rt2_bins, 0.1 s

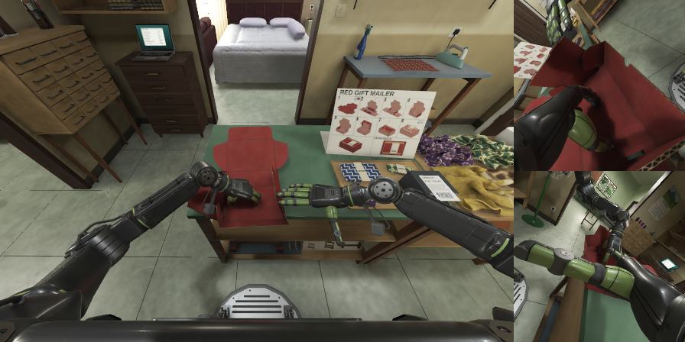R 365 -163 886, 7 30 -95, 19 93 30, 96, tips 122 2 32, 27 146 94, 0 156 98, -17 145 97, -39 123 85. L 441 50 816, 12 0 -99, -6 100 -1, 81, tips 14 1 124, 22 -96 125, 6 -94 125, -10 -41 65, -21 -39 58. Base. Head 0 49. Camera 98 -2 1399, 66 0 -75, 0 -100 0

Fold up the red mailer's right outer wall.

0 142 133 135 122 129 131 0 128 128 128 128 128 128 132 126 130 128 128 128 128 128 128 128 128 128 128 128 128 46 128 128 128 128 128 128 128 128 128 128 128 128 128 128 128 128 128 128 128 128
